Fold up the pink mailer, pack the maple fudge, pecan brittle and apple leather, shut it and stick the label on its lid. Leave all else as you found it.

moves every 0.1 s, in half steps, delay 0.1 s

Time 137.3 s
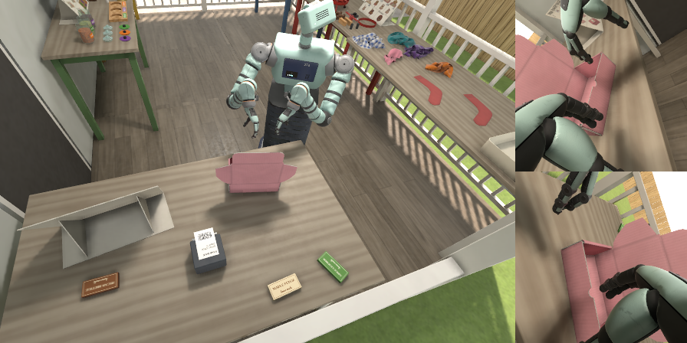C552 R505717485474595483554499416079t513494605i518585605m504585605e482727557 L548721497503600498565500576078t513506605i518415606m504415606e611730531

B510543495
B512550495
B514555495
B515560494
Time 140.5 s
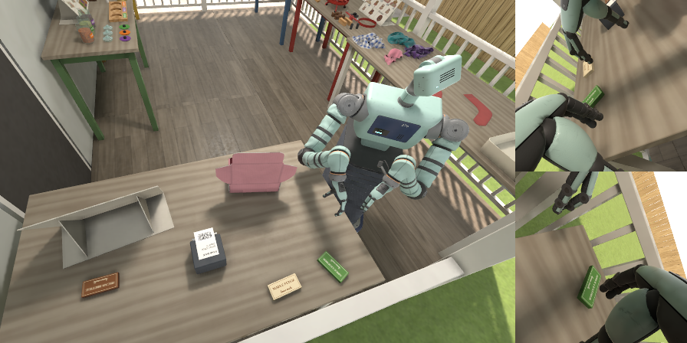C552 R590717376472595486543500410079t513494605i518585605m504585605e577727449 L634721382502600497575500566078t513506605i518415606m504415606e700730406

B553528493
B549526493
B544523494
B538520495
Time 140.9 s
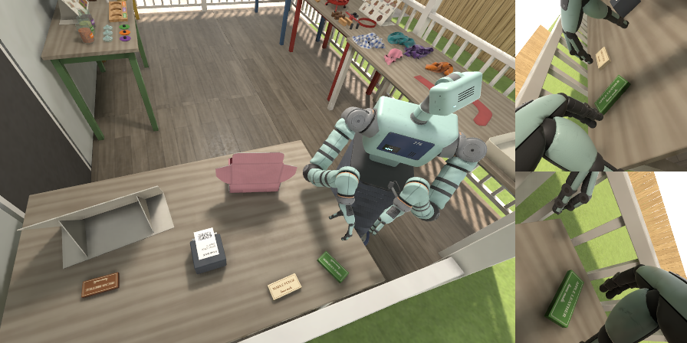C552 R591717355471595487541500409079t513494605i518585605m504585605e579727431 L635721360502600497576500565078t513506605i518415606m504415606e702730387

B532517496
B526513496
B519509497
B511506499
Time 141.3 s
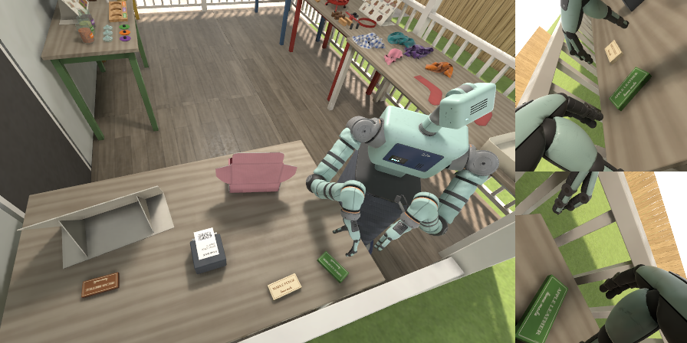C552 R592717341471595488540500408079t513494605i518585605m504585605e581727416 L636721346502600497577500564078t513506605i518415606m504415606e703730370

hold
hold
hold
hold
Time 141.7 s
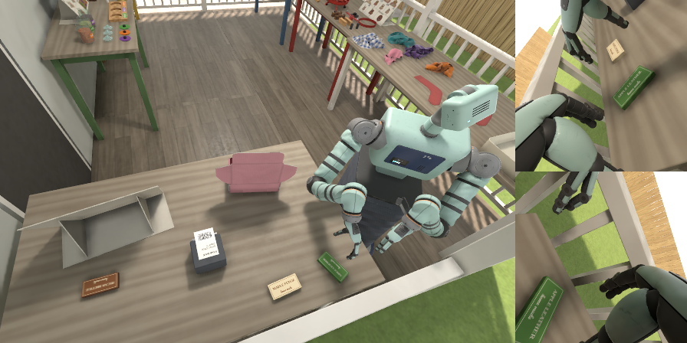C552 R592717340471595487540500408079t513494605i518585605m504585605e581727413 L636721344502600497577500564078t513506605i518415606m504415606e704730366

hold
hold
hold
hold
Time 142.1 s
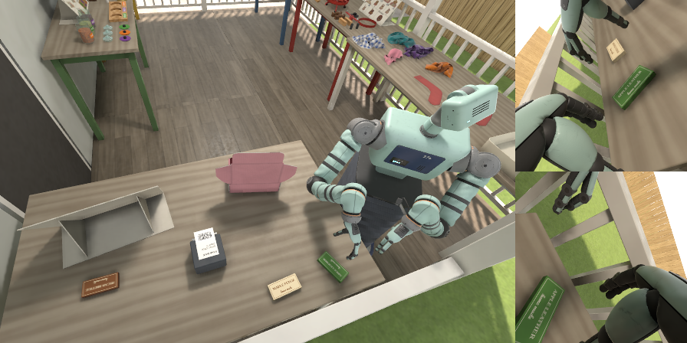C552 R592717339471595487540500408079t513494605i518585605m504585605e582727413 L636721344502600497577500564078t513506605i518415606m504415606e704730366

hold
R497500499
R472506485
R446514469
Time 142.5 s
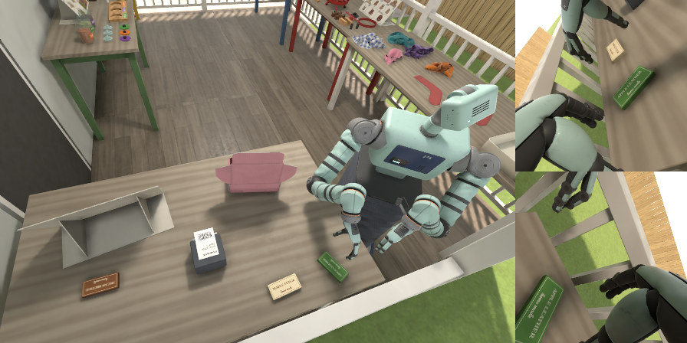C552 R589718338471595488540500408079t513494605i518585605m504585605e581727413 L636721344502600497577500564078t513506605i518415606m504415606e704730366

R429518462
R420520457
R419520456
R419522456e495478480
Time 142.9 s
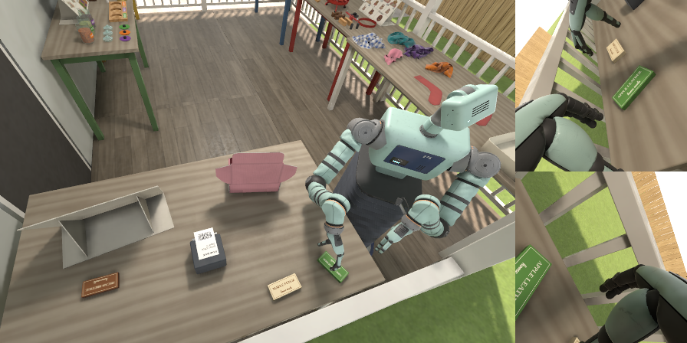C552 R574722330472595488540500408079t513494605i518585605m504585605e580725412 L636721344502600497577500564078t513506605i518415606m504415606e704730366

R418520454
R418520454
R419522456
R425528457
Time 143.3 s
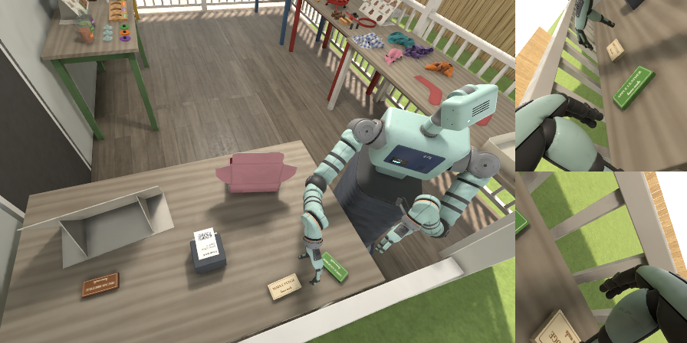C552 R556728319472595488540500408079t513494605i518585605m504585605e577718407 L636721344502600497577500564078t513506605i518415606m504415606e704730366

R438540466
R454554476
R475564486
R494564496
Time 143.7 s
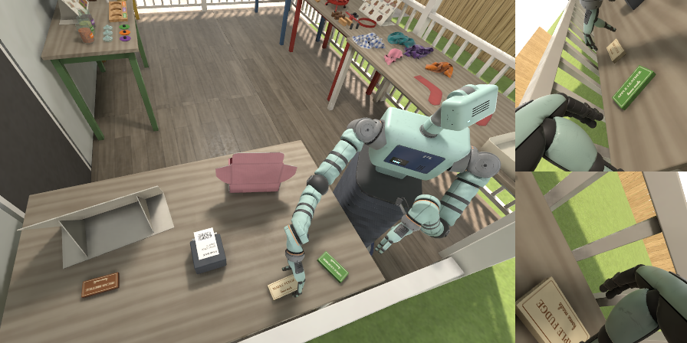C552 R543741312472595488540500408079t513494605i518585605m504585605e576710401 L636721344502600497577500564078t513506605i518415606m504415606e704730367

R501538502
R503510501
hold
R501498502
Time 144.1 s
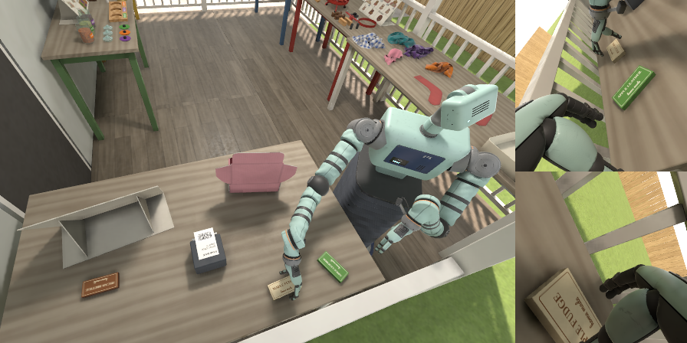C552 R543746312471595487540500408079t513494605i518585605m504585605e577711401 L636721344502600497577500564078t513506605i518415606m504415606e704730366

R501500502t500503500i500496500m500498500
R500514500500502500500t500505500i500494500m500496500
R502528499m500496500
R502528499500502500500t500504500i500495500m499495500
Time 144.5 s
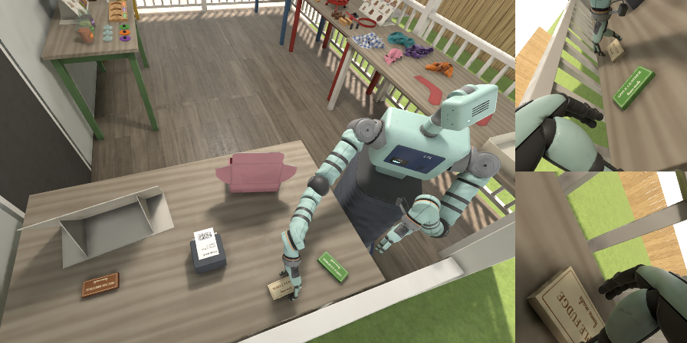C552 R543750311471595488539500408070t513498605i518579605m504582605e578712401 L636721344502600497577500564078t513506605i518415606m504415606e704730367

R503518501t500504500i500495500m499495500
R504506503t500504500i500494500m500495500
Rt500504500i500495500m500495500
R501498502t500504500i500495500m500495500
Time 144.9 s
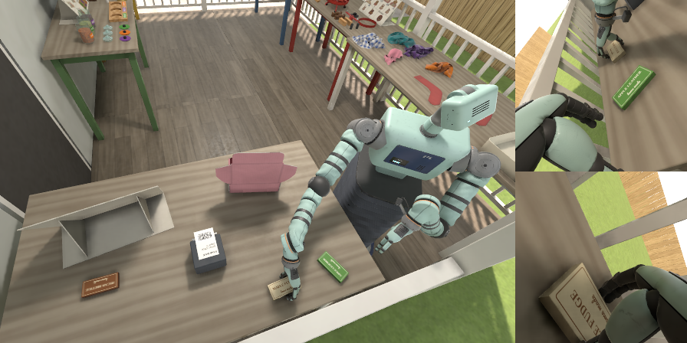C552 R543753311471595488539500408060t513502605i517573605m503576605e578712401 L636721344502600497577500564078t513506605i518415606m504415606e704730366

Rt500504500i500495500m500495500
Rt500504500i500495500m500495500
Rt500499500i500499500m500495500
Rm500495500
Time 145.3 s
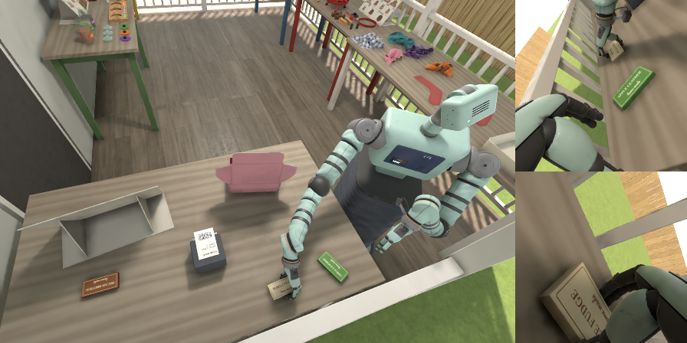C552 R543753311471595488539500408054t513504605i518570605m503571605e578712401 L636721344502600497577500564078t513506605i518415606m504415606e704730366

Rm500498500
Rt500508500i500496500
Rt501515499i500492499m500498499
Rt501520499i500489499m500496499
Rt501517499m500495499
Rt500518499i500487499m500493499
hold
R503494501
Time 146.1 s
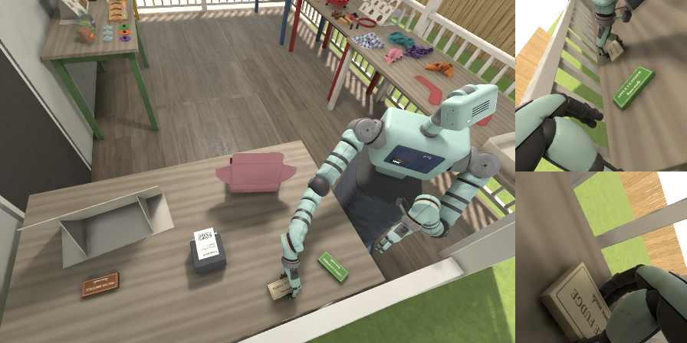C552 R543753311471595488539500408051t513506605i518569605m503570605e578712401 L636721344502600497577500564078t513506605i518415606m504415606e704730366

R503490501
R501480502
R501466502
R503446501
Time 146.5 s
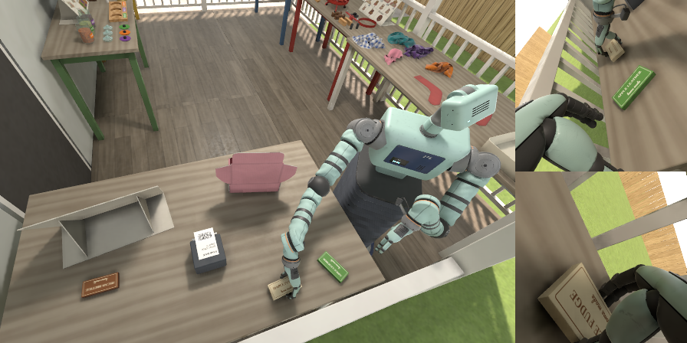C552 R543749311471595488539500408051t512505605i518568605m503569605e578712401 L636721344502600497577500564078t513506605i518415606m504415606e704730366

R501428502
R502422504
R504426503
R501452502t502518498m500497499
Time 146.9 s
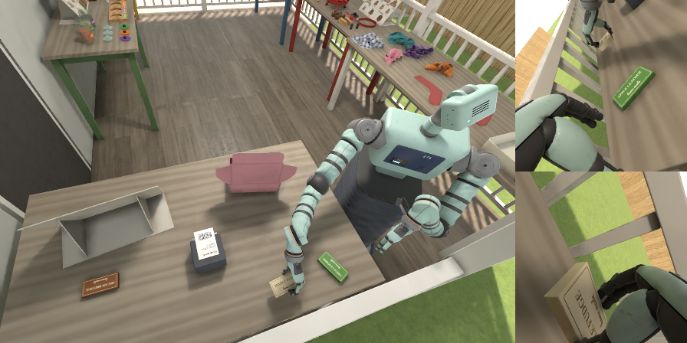C552 R543733311471595488539500408049t512506605i518569606m503567605e576708400 L636721344502600497577500564078t513506605i518415606m504415606e704730366

hold
hold
hold
R503470501t503515499m500499500 L470504493e501476470
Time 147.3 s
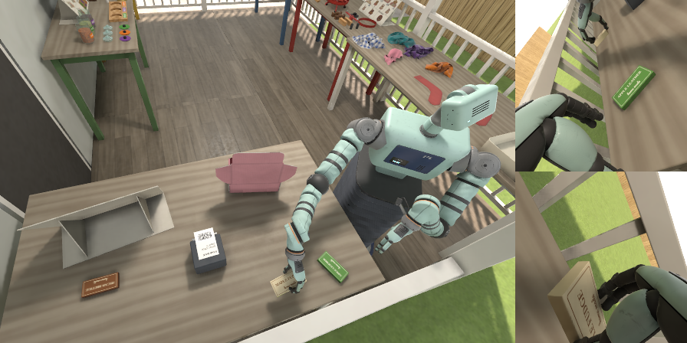C552 R542731311471595488539500408047t512507605i519570606m503564604e575707400 L636721344502600497577500564078t513506605i518415606m504415606e704730367

R503448501 L438512484e500452446
R503464501 L423516476e493436441
L415518474e484424446
R501496502 L413520474e471418456
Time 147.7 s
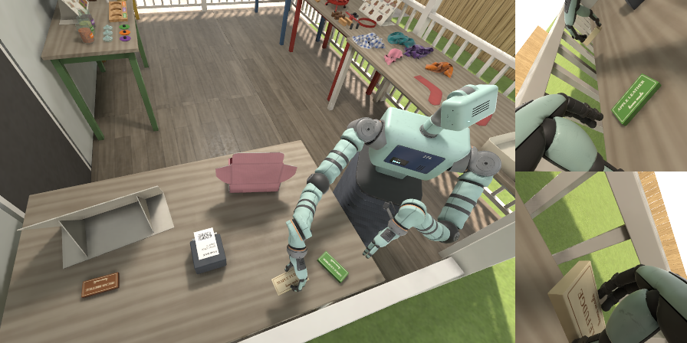C552 R543725311471595488538500408047t514507605i519570606m503564604e575704399 L622725340504600497577499564078t513506605i518415606m504415606e702721357

L413518474e458428479
L413518474500498504500e444446504
L416524475
L432540481
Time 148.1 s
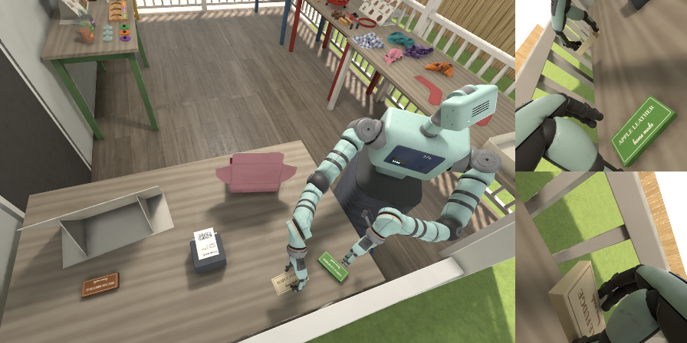C552 R543725311471595488538500408047t514507605i519570606m503564604e575704399 L602730334504600498576499565078t513506605i518415606m504415606e692705353

L451554487e463474521
L475564495e481480507
L494562496e496494502
L502538499e500502500
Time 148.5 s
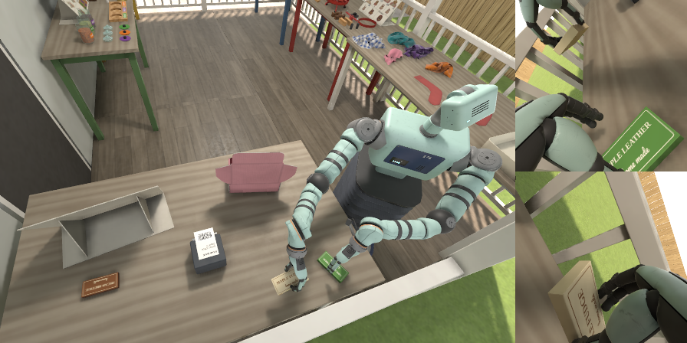C552 R542725311471595488539500408047t514507605i519570606m503564604e575704399 L593743331503600498576499565078t513506605i518415606m504415606e683699357

hold
hold
L503498501
hold
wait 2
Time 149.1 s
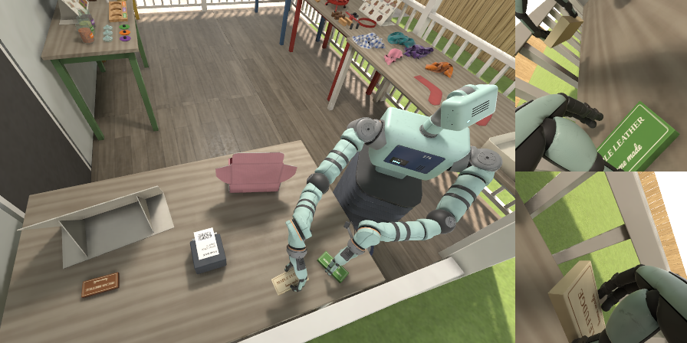C552 R543725311471595488539500408047t514507605i519570606m503564604e575704399 L593746331502600497576500565078t513506605i518415606m504415606e683699357

L505498502
hold
hold
hold
L501514502t500496500i500502500m500504500e496498502
